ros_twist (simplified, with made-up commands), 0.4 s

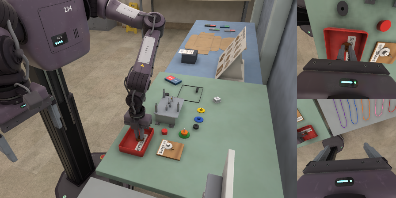R 417 -359 360, 0 0 -100, 0 -100 0, 110. L 416 33 26, 0 0 -100, 98 22 0, 12. Base. Camera 845 -512 711, -46 68 -58, 85 53 -5

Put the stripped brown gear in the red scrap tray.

right_twist: {linear: {x: 0.000, y: 0.000, z: 0.000}, angular: {x: 0.00, y: 0.00, z: 0.00}}
right_gripper: {position: 0.110}
left_twist: {linear: {x: 0.000, y: 0.000, z: -0.007}, angular: {x: 0.00, y: 0.00, z: 0.00}}
left_gripper: {position: 0.024}
cmd_vel: {linear: {x: 0.000, y: 0.000}, angular: {z: 0.000}}
